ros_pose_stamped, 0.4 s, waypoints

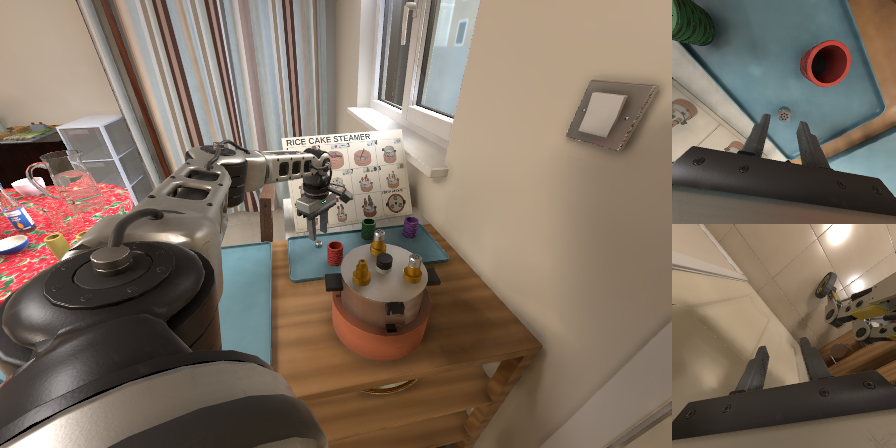R 210 -432 194, 0 0 -100, -66 75 0, 44. L 415 624 56, 0 1 -100, -95 -30 0, 38. Base. Head 55 33. Camera 91 73 490, 48 69 -54, 82 -57 0
right_pose: {position: {x: 0.2104, y: -0.4316, z: 0.1943}, orientation: {x: 0.353, y: -0.936, z: -0.001, w: 0.002}}
right_gripper: {position: 0.0442}
left_pose: {position: {x: 0.4148, y: 0.6242, z: 0.0555}, orientation: {x: -0.807, y: 0.590, z: 0.002, w: 0.002}}
left_gripper: {position: 0.0381}
base: {forward: 0.0000, left: 0.0000, turn_left: 0.000}
head: {pan: 0.959, tilt: 0.568}

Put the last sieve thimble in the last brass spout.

right_pose: {position: {x: 0.2107, y: -0.4312, z: 0.1944}, orientation: {x: 0.353, y: -0.936, z: -0.001, w: 0.002}}
left_pose: {position: {x: 0.4136, y: 0.6236, z: 0.0192}, orientation: {x: -0.807, y: 0.590, z: 0.002, w: -0.002}}
